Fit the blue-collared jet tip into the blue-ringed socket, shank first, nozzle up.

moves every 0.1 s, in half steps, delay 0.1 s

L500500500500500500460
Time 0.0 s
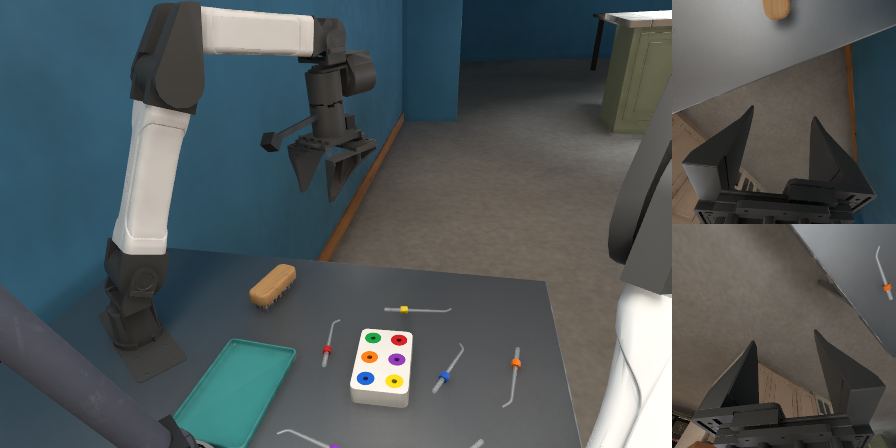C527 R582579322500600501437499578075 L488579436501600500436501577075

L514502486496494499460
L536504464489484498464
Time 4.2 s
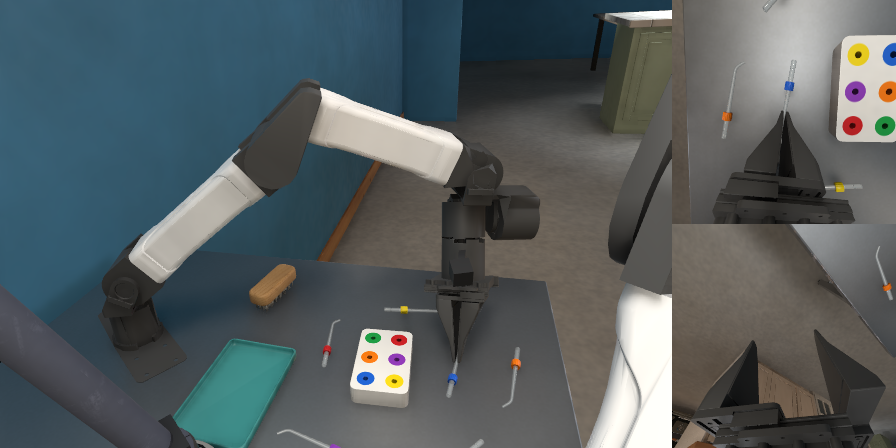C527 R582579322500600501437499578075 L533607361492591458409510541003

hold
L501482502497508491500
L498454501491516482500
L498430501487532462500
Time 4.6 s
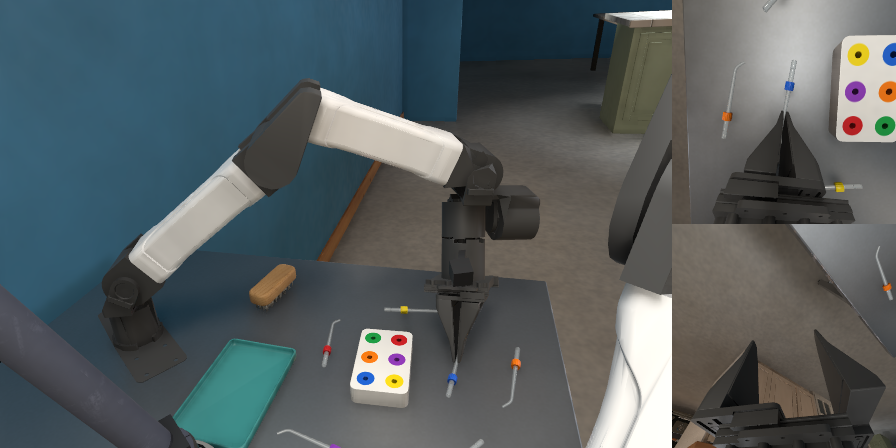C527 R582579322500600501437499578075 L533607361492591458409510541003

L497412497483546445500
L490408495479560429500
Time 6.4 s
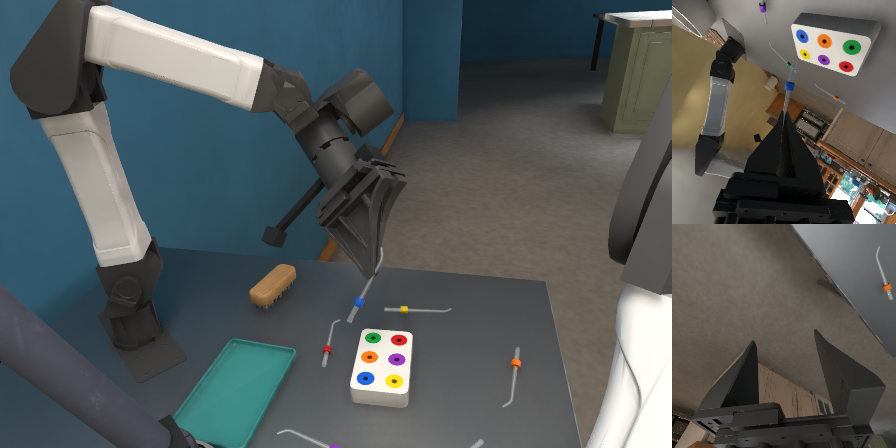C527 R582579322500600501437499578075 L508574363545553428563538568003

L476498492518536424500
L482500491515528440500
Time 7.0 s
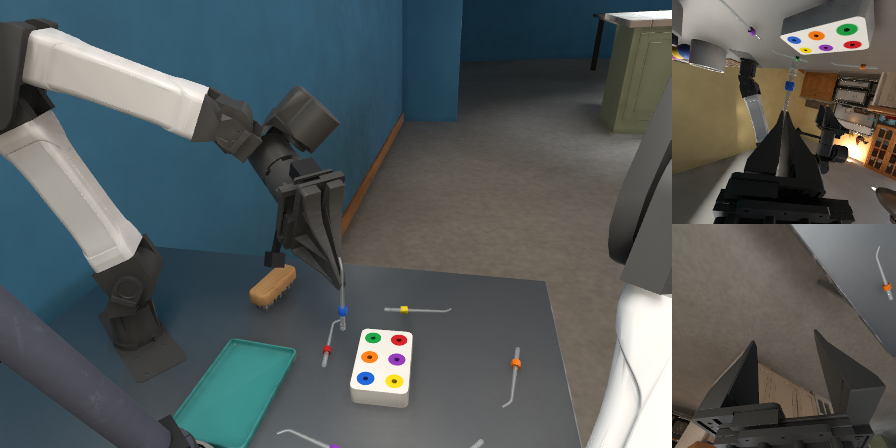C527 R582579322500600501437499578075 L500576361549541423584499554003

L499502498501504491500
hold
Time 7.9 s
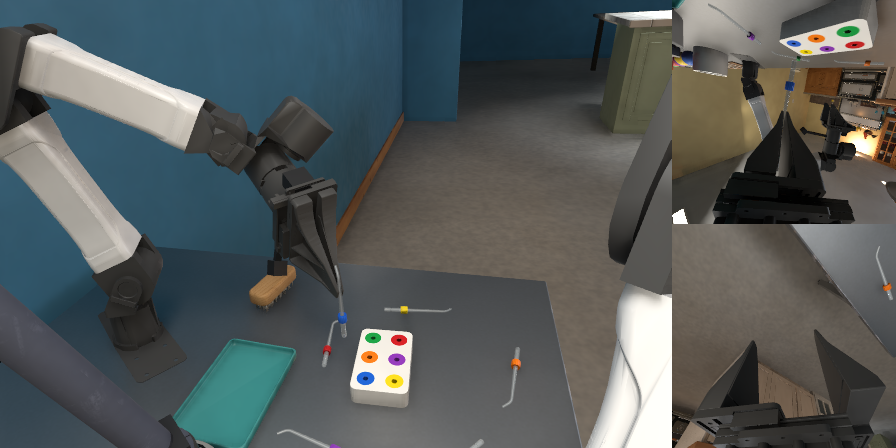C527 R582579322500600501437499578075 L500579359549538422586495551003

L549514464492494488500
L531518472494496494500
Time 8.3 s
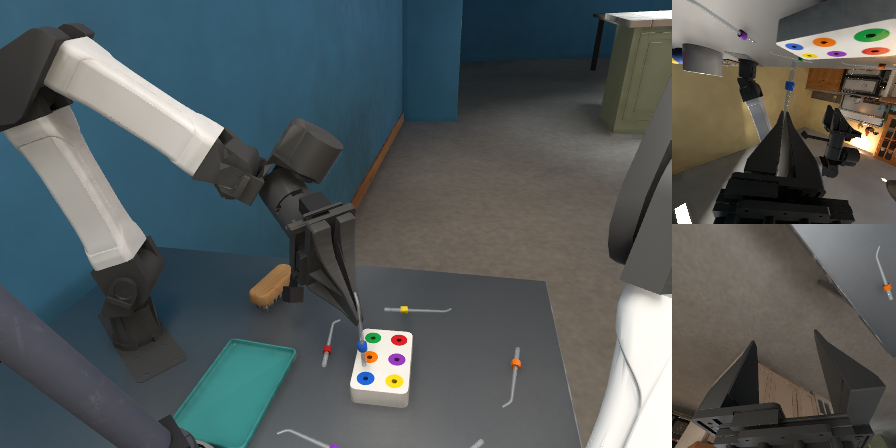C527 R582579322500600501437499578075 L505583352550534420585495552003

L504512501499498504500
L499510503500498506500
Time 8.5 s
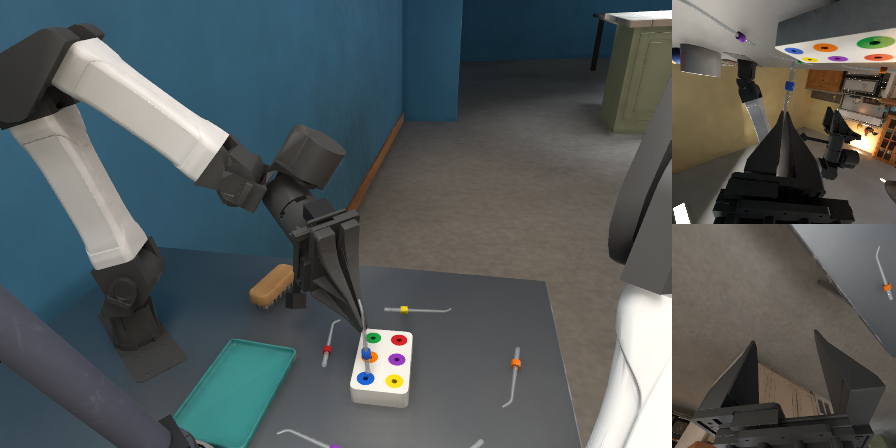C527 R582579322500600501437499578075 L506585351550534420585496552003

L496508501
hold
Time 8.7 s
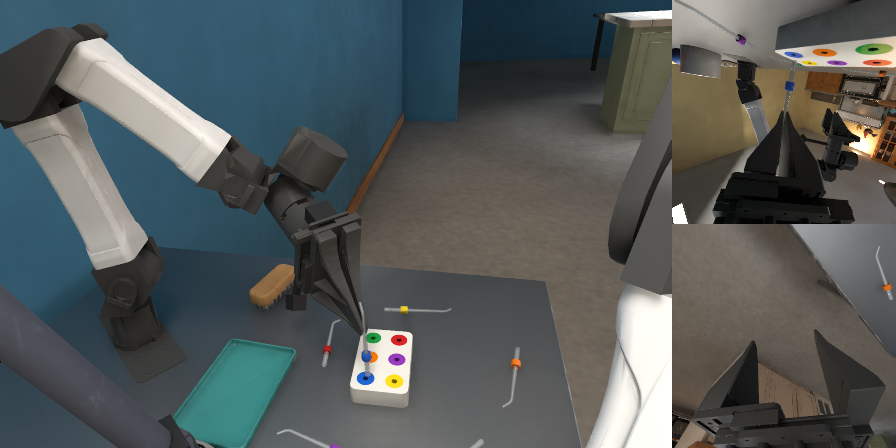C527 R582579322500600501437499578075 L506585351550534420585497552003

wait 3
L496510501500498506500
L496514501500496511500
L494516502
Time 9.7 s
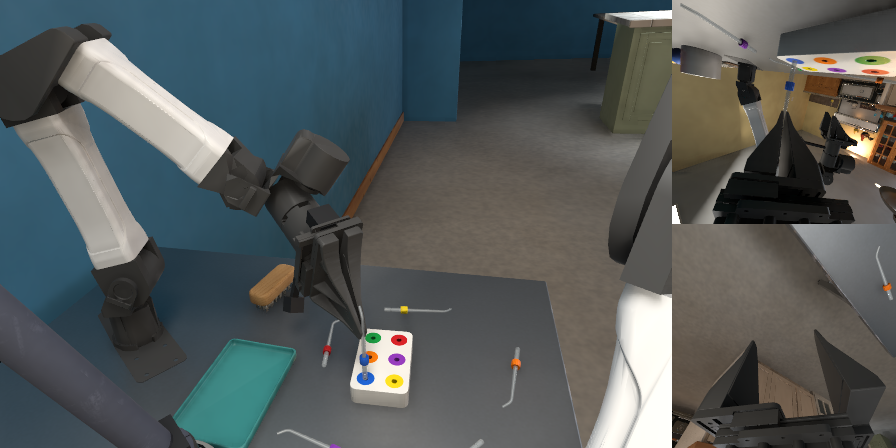C527 R582579322500600501437499578075 L506587351549536421585500553003

L494510502
L495512504
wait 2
L497514503502498506500
L497516503504500505500
L498516505
L498516505
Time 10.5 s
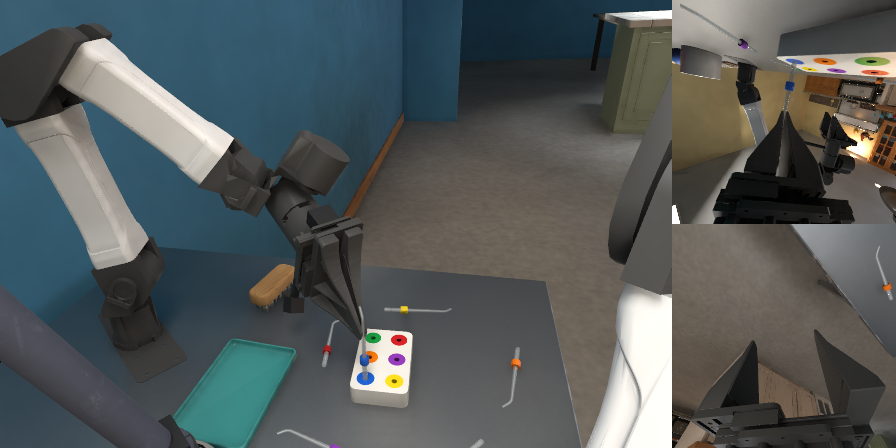C527 R582579322500600501437499578075 L506587351549536421585500553003

L498514505
L499514503
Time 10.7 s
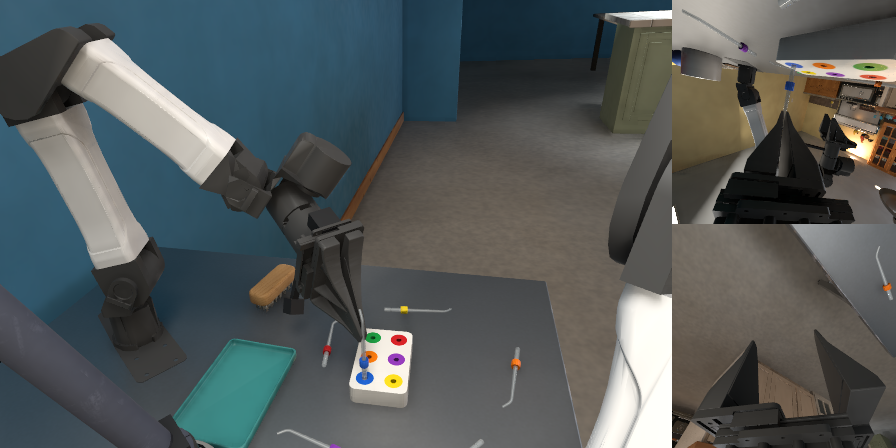C527 R582579322500600501437499578075 L506588352549537421585500553003

hold
hold
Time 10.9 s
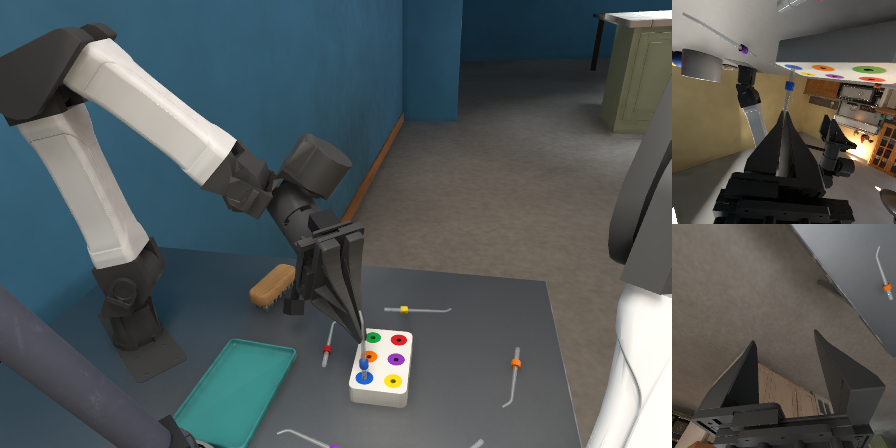C527 R582579322500600501437499578075 L506588352549537421585500552003

L499508503
hold
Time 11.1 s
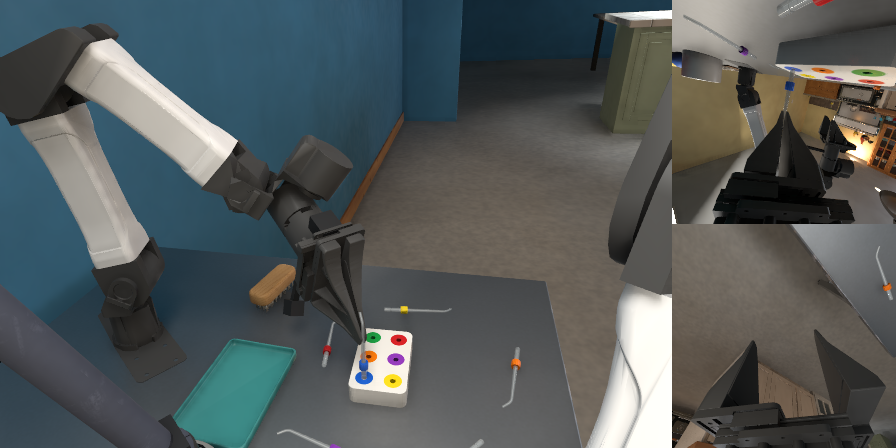C527 R582579322500600501437499578075 L506589352548537421585501552003

hold
L501504504501500497500
L503504503500502494500
L503508503499502492500
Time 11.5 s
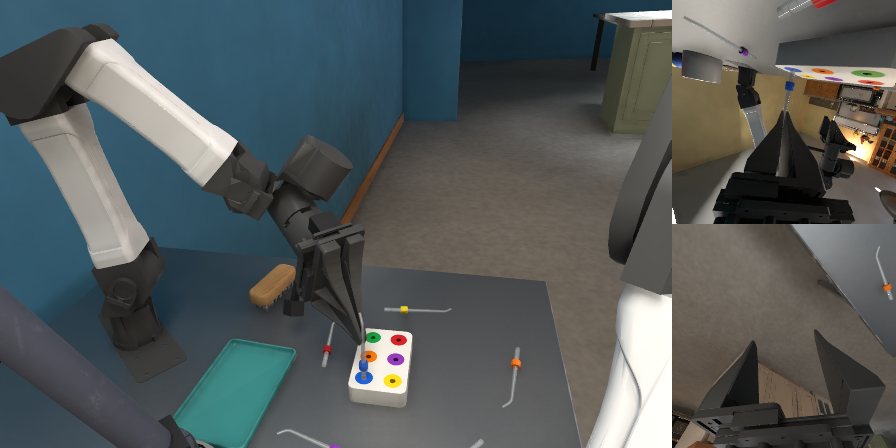C527 R582579322500600501437499578075 L505589352548537421585501552003

L501510504
L502514506500498494500
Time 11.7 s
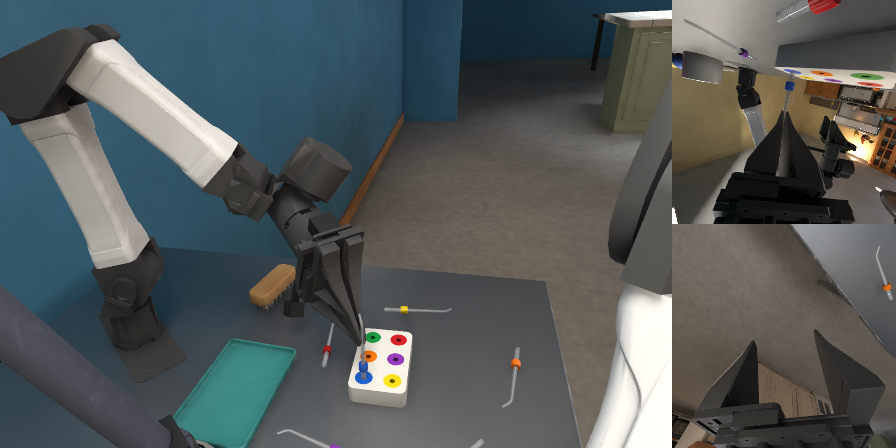C527 R582579322500600501437499578075 L505590352548537421585500552003

L503516508503496497500
L503514508
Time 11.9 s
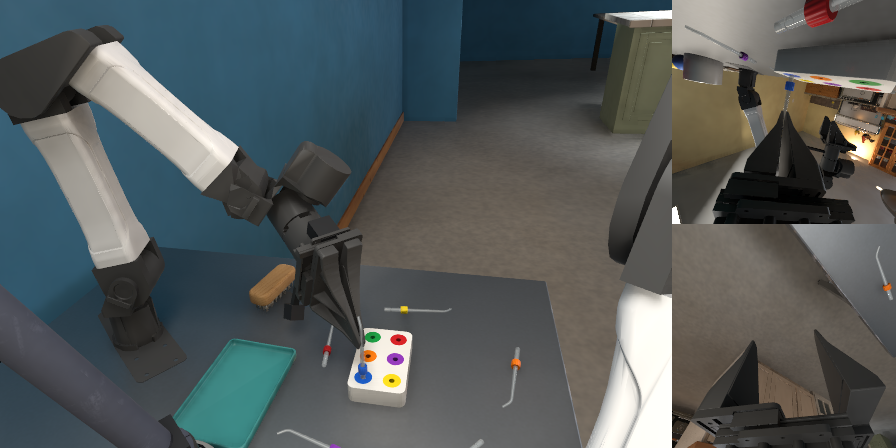C527 R582579322500600501437499578075 L505591352549536420585500552003

L503516508504496501500
hold
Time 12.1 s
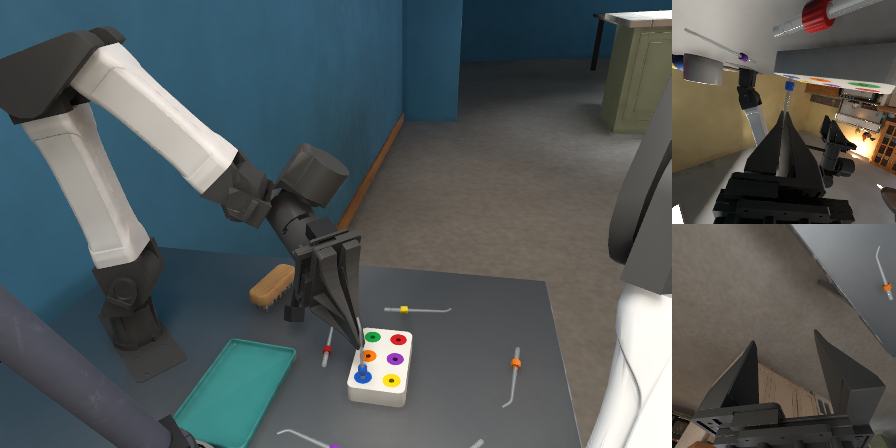C527 R582579322500600501437499578075 L505591352549535420585499552003

hold
L504504505504498499537
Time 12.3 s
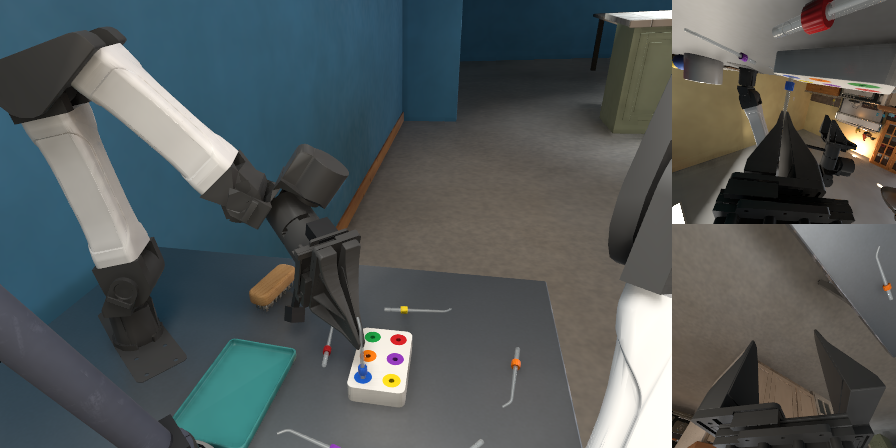C527 R582579322500600501437499578075 L505591352549535420586499552003

L503496503503498497500
L501494502503500497500
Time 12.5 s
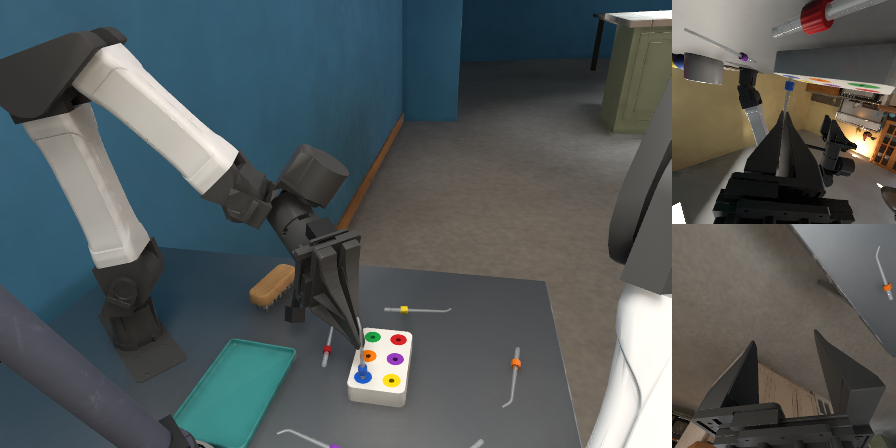C527 R582579322500600501437499578075 L505591352549535420586499552003

L494494502502502499500
L477498508501504508500
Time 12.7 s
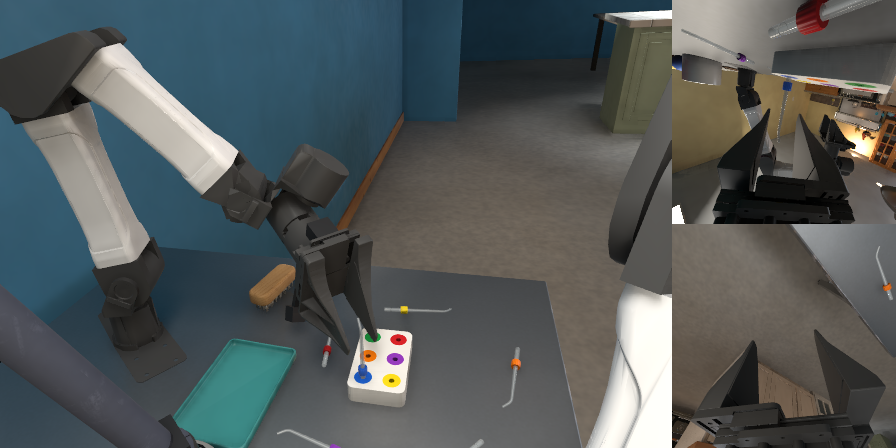C527 R582579322500600501437499578075 L505591352549535420585498552040

L459496517500506517500
L442478529498508520500
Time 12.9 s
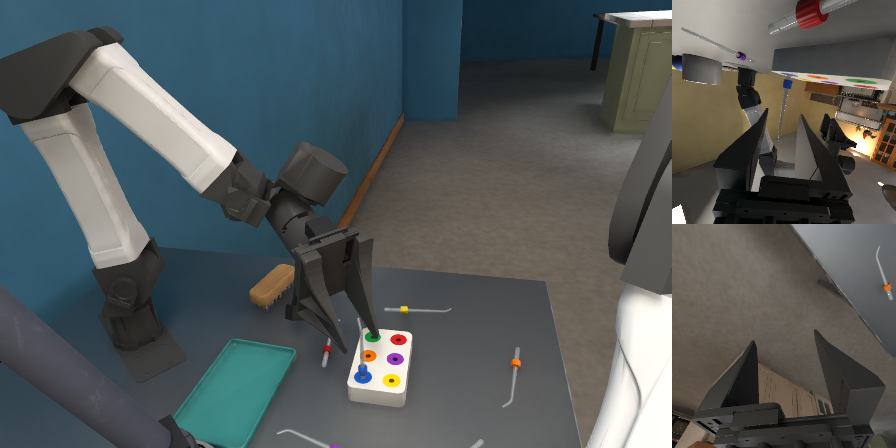C527 R582579322500600501437499578075 L505590353549535420585498552040

L429456540497508520500
L425432546493508517500
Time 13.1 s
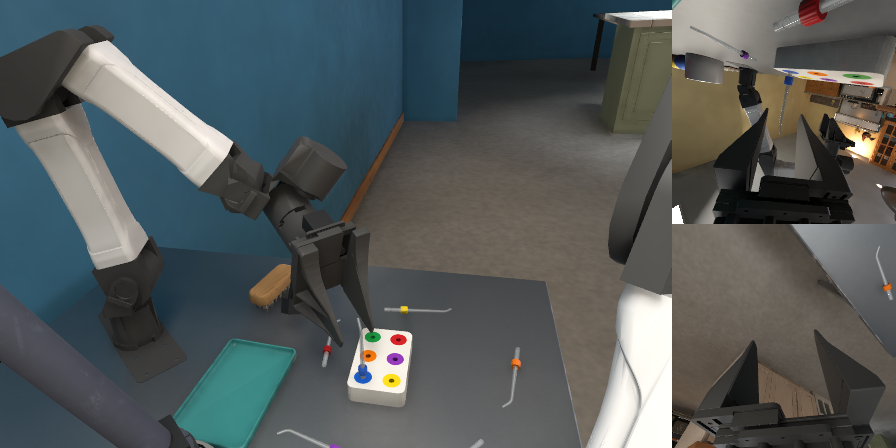C527 R582579322500600501437499578075 L504589354549536421585499552040

L429416544492506513500
L449418537494504506500
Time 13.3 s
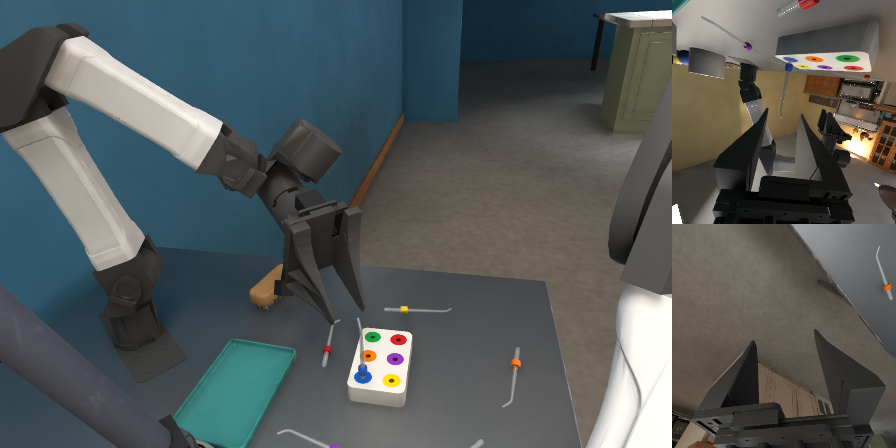C527 R582579322500600501437499578075 L502585358549537421585499552040

L469430528496500501500
L481456513498502501500
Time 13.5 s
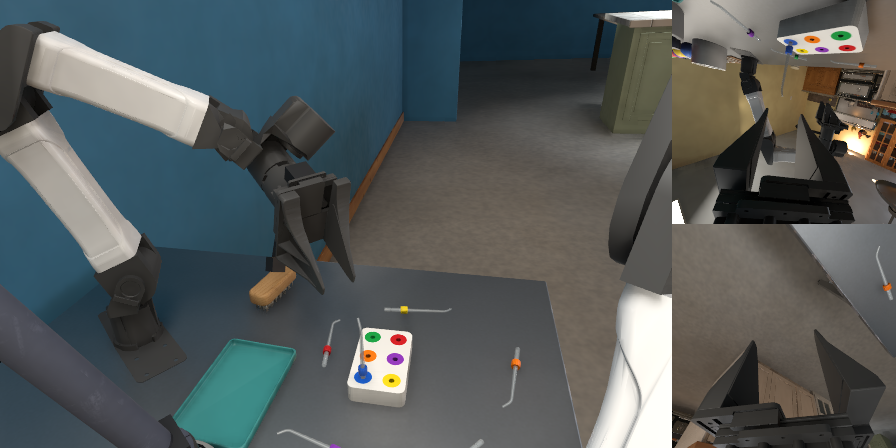C527 R582579322500600501437499578075 L498576364549536421585499553040

L488478502498502501500
L490492497
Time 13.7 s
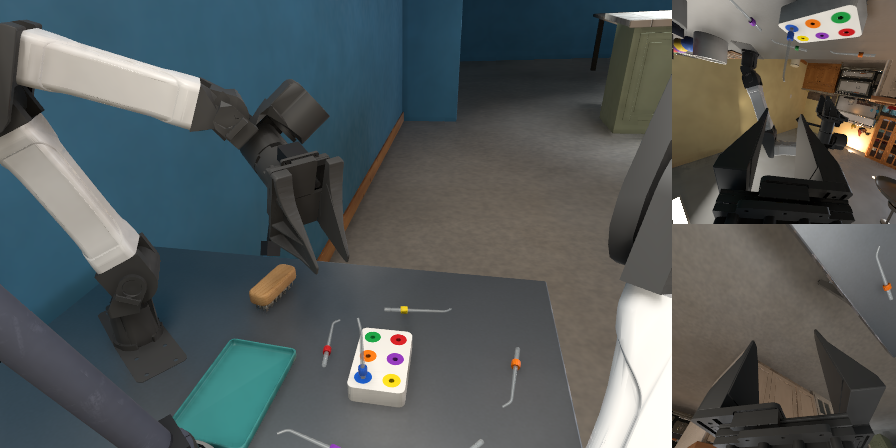C527 R582579322500600501437499578075 L498572366550536421585499553040

hold
hold
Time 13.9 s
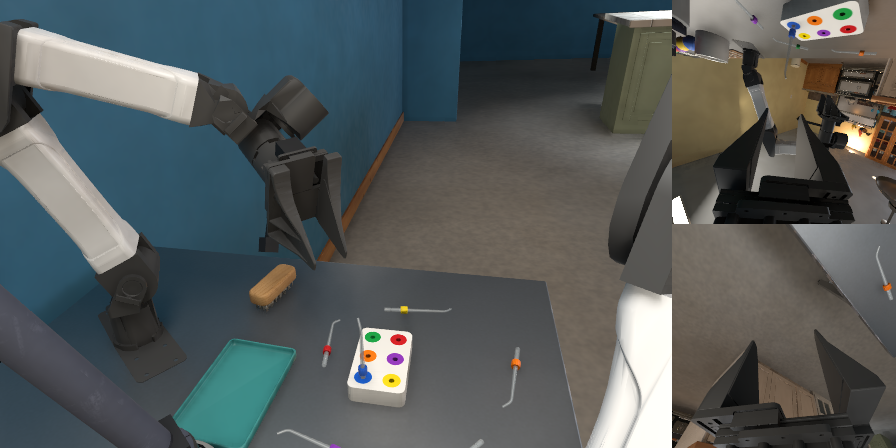C527 R582579322500600501437499578075 L497571366550536421585499553040

hold
hold
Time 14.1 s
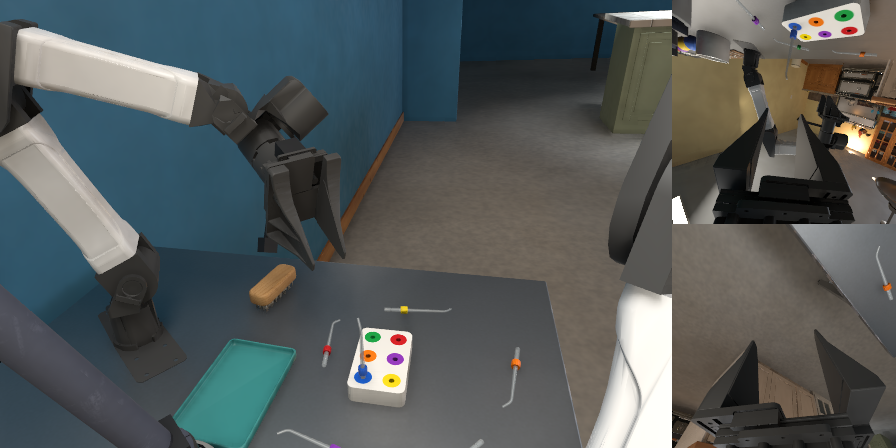C527 R582579322500600501437499578075 L497571366550536421585500553040

hold
hold
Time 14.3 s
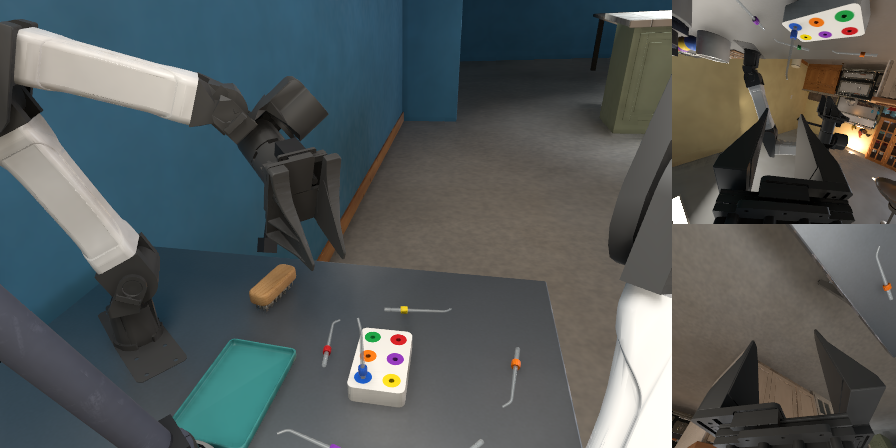C527 R582579322500600501437499578075 L497571366549536421585500553040

hold
hold
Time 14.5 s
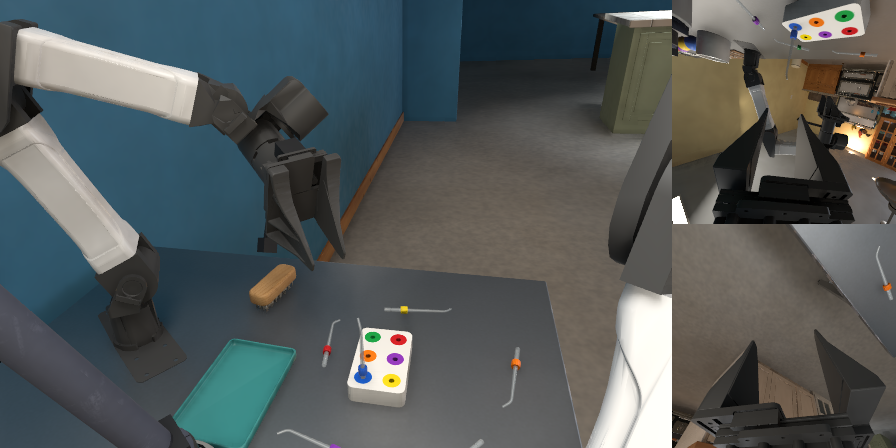C527 R582579322500600501437499578075 L497571366549536421585500553040

hold
hold
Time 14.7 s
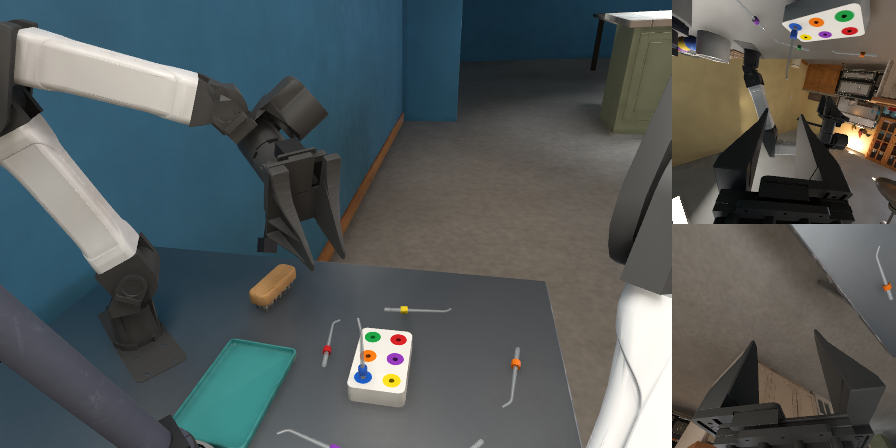C527 R582579322500600501437499578075 L497571366549536421585500553040

done
